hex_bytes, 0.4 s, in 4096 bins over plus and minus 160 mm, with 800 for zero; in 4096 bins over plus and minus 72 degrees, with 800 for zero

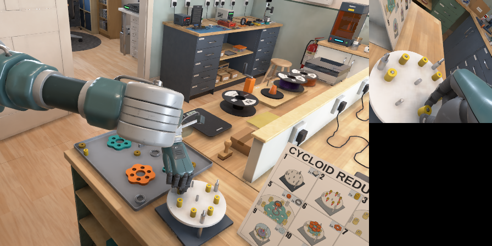R 53 565 586, 0 100 -3, 43 -2 -90, 4, tips 15 33 125, 16 57 126, 7 45 63, -10 43 56, -22 42 51. Base. Camera 659, 6 51 86, 99 -12 0

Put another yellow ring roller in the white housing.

7FA8057F6800800800E547F472E8297DF8EB837800800800800800800800800800800800800
